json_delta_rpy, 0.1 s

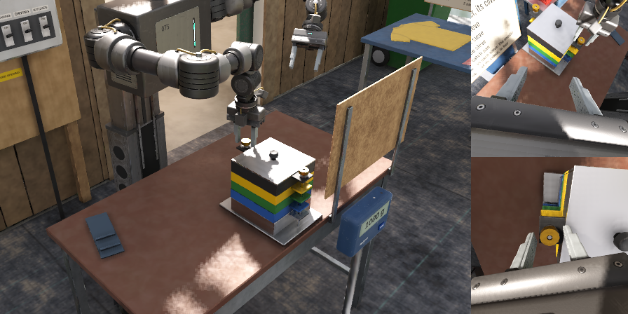R 436 -54 226, 0 2 -100, 99 13 0, 45. L 488 210 399, 20 -67 -71, -96 -28 0, 71. Base. Camera 1167 -1180 1049, -47 69 -55, 82 57 1

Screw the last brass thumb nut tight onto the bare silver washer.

{"right": {"position": {"x": -0.8, "y": 0.5, "z": 0.9}, "rotation": {"roll": 0.0, "pitch": -0.2, "yaw": 13.2}}}
